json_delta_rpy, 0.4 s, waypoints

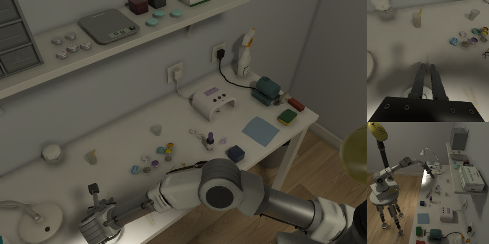R 157 690 34, 66 22 -72, 33 -94 0, 14. Camera -275 372 922, 68 10 -73, 14 -99 -1

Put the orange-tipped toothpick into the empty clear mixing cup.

{"arm": {"position": {"x": 6.3, "y": 4.2, "z": -5.3}, "rotation": {"roll": 0.4, "pitch": 0.0, "yaw": 0.4}}}
